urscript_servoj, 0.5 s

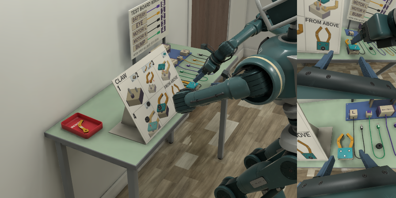R joints 90 34 -103 119 -136 68 76, 486 -56 90, 61 18 -77, 35 -94 5, 76. L joints 62 16 -108 129 -16 -113 -80, 383 10 81, 94 -6 -33, -6 -100 1, 79. Torso joints 300. Base. Camera -501 1431 999, 57 -65 -50, -76 -65 -3
servoj([1.5692, 0.5925, -1.7894, 2.0776, -2.3680, 1.1929, 1.3234]) # right
rq_move(80) # right
servoj([1.0800, 0.2741, -1.8859, 2.2541, -0.2740, -1.9658, -1.3919]) # left
rq_move(71) # left
set_torso([0.300])
set_base([0.000, 0.000, 0.0000])

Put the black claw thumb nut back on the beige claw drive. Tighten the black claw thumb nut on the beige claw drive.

servoj([1.6920, 0.6892, -1.8199, 1.8654, -1.8676, 1.0492, 0.5881]) # right
servoj([0.7421, 0.0090, -1.4617, 1.8419, -0.4764, -1.9122, -1.7352]) # left
